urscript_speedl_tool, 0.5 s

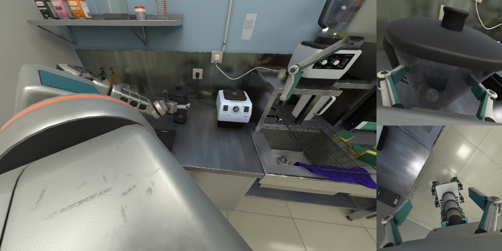R 262 137 189, 0 100 0, 62 0 -79, 144. L -65 463 791, 39 34 86, 91 0 -42, 144. Camera 1419, 0 65 76, 100 0 0

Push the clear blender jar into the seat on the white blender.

speedl(in_tool([0.000, 0.000, 0.000, 0.00, 0.00, 0.00]), a=5) # right
rq_move(0) # right
speedl(in_tool([-0.001, 0.002, 0.010, 0.00, 0.00, 0.00]), a=5) # left
rq_move(71) # left
